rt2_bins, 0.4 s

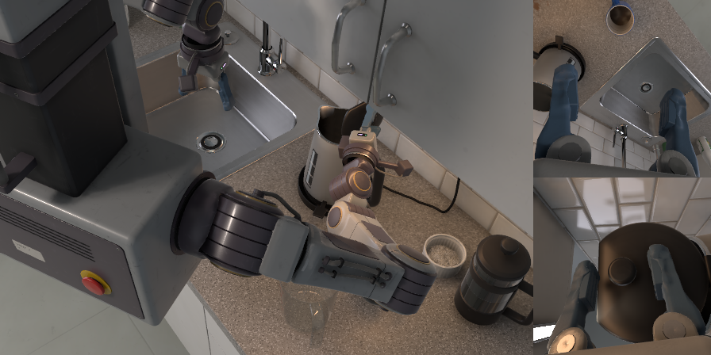R 528 -254 291, 99 12 3, 5 -19 -98, 43. L 311 -8 438, 0 0 -100, 0 100 0, 72. Base. Camera -362 -448 1152, 59 28 -76, 44 -90 0

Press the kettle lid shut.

0 129 128 128 128 128 128 101 128 128 128 128 128 128 0 128 128 128
